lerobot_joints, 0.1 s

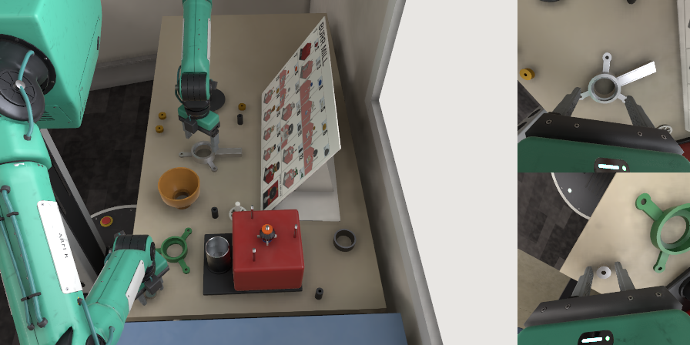R joints 40 62 -114 121 -158 56 -47, 214 -298 752, 0 0 -100, 70 71 0, 42. L joints 52 40 -107 118 -138 71 -35, 326 145 803, -1 -1 -100, 81 -58 0, 86. Torso joints 782. Base. Camera 457 -802 1887, 2 61 -79, 100 -3 0
{"right_j1.pos": 40.0, "right_j2.pos": 61.6, "right_j3.pos": -113.8, "right_j4.pos": 121.4, "right_j5.pos": -158.0, "right_j6.pos": 56.3, "right_j7.pos": -46.6, "right_grip.pos": 38, "left_j1.pos": 52.0, "left_j2.pos": 40.1, "left_j3.pos": -107.3, "left_j4.pos": 118.0, "left_j5.pos": -137.8, "left_j6.pos": 70.8, "left_j7.pos": -34.6, "left_grip.pos": 78, "t1.pos": 781.8, "forward.pos": 0.0, "left.pos": 0.0, "turn_left.pos": 0.0}

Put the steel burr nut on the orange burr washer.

{"right_j1.pos": 40.2, "right_j2.pos": 61.7, "right_j3.pos": -113.8, "right_j4.pos": 121.7, "right_j5.pos": -157.8, "right_j6.pos": 56.6, "right_j7.pos": -46.7, "right_grip.pos": 38, "left_j1.pos": 52.1, "left_j2.pos": 40.1, "left_j3.pos": -107.3, "left_j4.pos": 118.0, "left_j5.pos": -137.8, "left_j6.pos": 70.9, "left_j7.pos": -34.6, "left_grip.pos": 78, "t1.pos": 781.6, "forward.pos": 0.0, "left.pos": 0.1, "turn_left.pos": 0.0}
